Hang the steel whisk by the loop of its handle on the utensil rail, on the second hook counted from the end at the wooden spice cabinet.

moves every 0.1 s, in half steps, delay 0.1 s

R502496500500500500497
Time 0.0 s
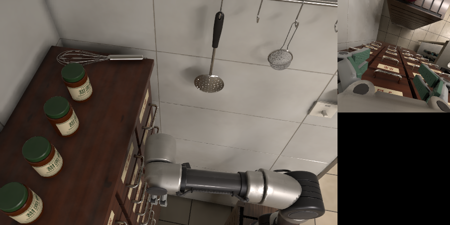C556 R493735340500600500482500402112

R506490501498504502500
R511478506495510505492
R519464510492518510500
R522454518489526515495
R525448519485530516500
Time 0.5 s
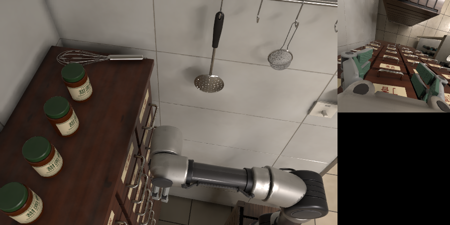C556 R496729342492600495470493405098

R521448520485532516495
R517452521487532515500
R515454521487532515495
R513456520485532514500
R511456520485532514495
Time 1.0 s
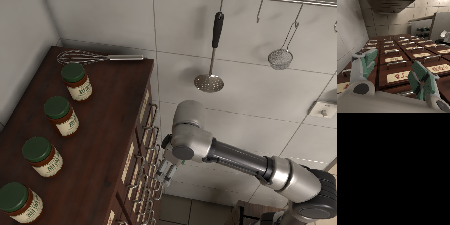C556 R500716349474595485443472423085

R507460523487532513500
R503460524487532515495
R501460522487532515500
R501460522487532513494
R499462525487532513500
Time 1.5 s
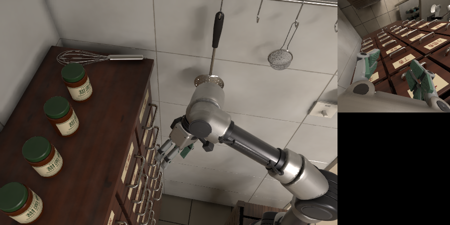C556 R500706356458589483428455447072

R498462527487532513495
R496462528485532514500
R494462528485532514500
R494462528485534514500
R494460528487534515500
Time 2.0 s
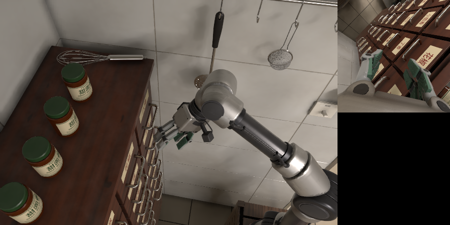C556 R498696364442580486423441478066

R492462530487532515500
R492460530485532514500
R490460531485532514500
R491462533485532516500
R491462533485532516500
